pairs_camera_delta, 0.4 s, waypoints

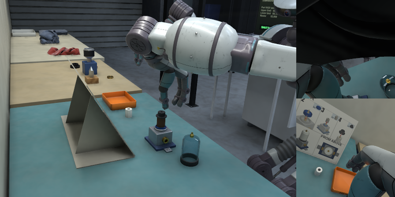R 27 -166 1226, -4 94 34, -99 2 -15, 119, tips 21 -14 152, 30 130 154, 6 130 155. L 79 12 896, -5 93 36, -76 20 -62, 34, tips 21 -31 153, 34 -85 155, 9 -85 155. Camera 1293, 4 -94 -34

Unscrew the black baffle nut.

R: position x=+1 y=+0 z=+0 rotation rx=-0.1 ry=+0.0 rz=+0.0 index index_x=+0 index_y=+0 index_z=+0 middle middle_x=+0 middle_y=+0 middle_z=+0 | L: position x=-20 y=-7 z=+26 rotation rx=-2.9 ry=+42.3 rz=+15.0 grip=+1 thumb thumb_x=+0 thumb_y=+0 thumb_z=-1 index index_x=+0 index_y=+0 index_z=+0 middle middle_x=+0 middle_y=+0 middle_z=-1
